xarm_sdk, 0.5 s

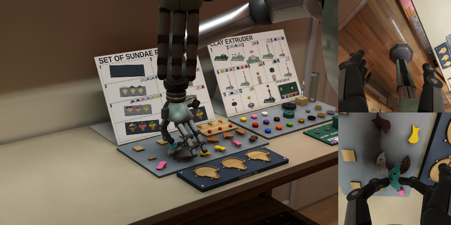R 454 -457 54, -4 2 -100, -75 66 4, 17, tips 0 -19 129, 23 95 135, 0 15 130, -23 96 134. L 449 185 507, 0 0 -100, 0 -100 0, 126, tips 0 76 145, 23 -74 147, 0 -74 147, -23 -74 147. Base. Camera 434 1120 765, 3 -93 -36, -100 -4 4
right.set_servo_cartesian([453.9, -457.2, 54.4, 177.6, -0.3, -131.1])
right.set_gripper_position(114)
right.move_thumb(0.0, -19.2, 128.9)
right.move_index(23.0, 95.3, 134.6)
right.move_middle(0.0, 15.4, 130.4)
right.move_ring(-23.0, 95.9, 134.1)
left.set_servo_cartesian([448.6, 185.1, 507.3, -179.9, 0.2, 0.1])
left.set_gripper_position(850)
left.move_thumb(0.0, 75.7, 144.9)
left.move_index(23.0, -74.0, 146.6)
left.move_middle(0.0, -74.0, 146.6)
left.move_ring(-23.0, -74.0, 146.6)
base.move(0.0, 0.0, 0.0)

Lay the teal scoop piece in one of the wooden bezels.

right.set_servo_cartesian([307.8, -483.8, 54.7, 179.0, -0.1, -134.2])
right.set_gripper_position(97)
right.move_thumb(0.0, -18.0, 128.2)
right.move_index(23.0, 95.3, 134.5)
right.move_middle(0.0, 13.9, 129.8)
right.move_ring(-23.0, 95.5, 134.3)
left.set_servo_cartesian([448.6, 185.2, 507.3, -180.0, 0.1, 0.1])
